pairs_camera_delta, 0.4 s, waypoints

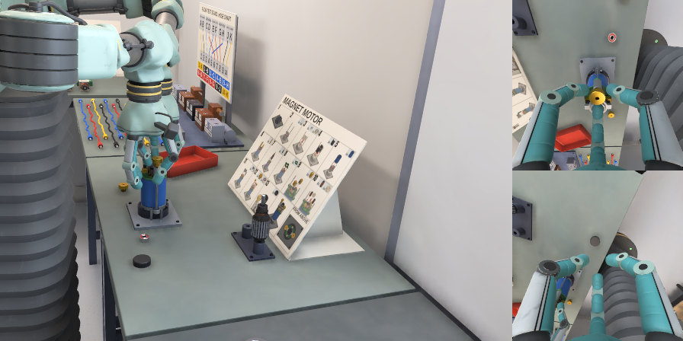R -208 13 981, -8 93 36, -98 0 -21, 30, tips 0 -23 147, 20 11 147, -19 11 146. L -223 -29 1188, -8 93 36, -66 22 -72, 31, tips 0 24 146, 20 -12 146, -20 -11 147. Base. Camera 1378, 8 -93 -36

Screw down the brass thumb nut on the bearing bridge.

R: position x=+0 y=+0 z=+0 grip=+1 thumb thumb_x=+0 thumb_y=+1 thumb_z=-1 index index_x=+0 index_y=+0 index_z=+0 middle middle_x=+1 middle_y=+0 middle_z=+0 | L: position x=+1 y=-1 z=+0 rotation rx=+5.2 ry=-56.6 rz=-21.8 index index_x=+0 index_y=+0 index_z=+0 middle middle_x=+0 middle_y=+0 middle_z=+0 | base forward=+0 left=+0 turn_left=+0.0
